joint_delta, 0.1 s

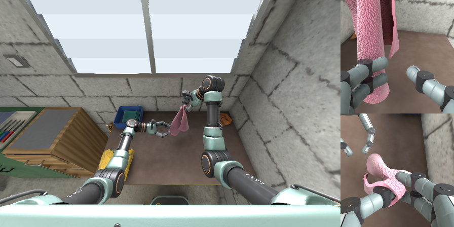R joints 32 -10 96 14 -109 11, 597 -86 362, 28 40 -87, 96 -6 28, 0, tips 0 -3 141, 12 5 144, -12 4 143. L joints 19 0 62 72 -81 -7, 535 14 202, 10 -94 -32, -99 -10 0, 24, tips 0 21 146, 12 -20 146, -12 -20 146. Torso joints 941. Base. Head 0 50. Camera 132 0 858, 64 0 -77, 0 -100 0

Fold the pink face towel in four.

R520490464490517499500t500520486i500482490m500484492 L530507452513503476501t500500500i500500500m500500500 B500500500 E500500
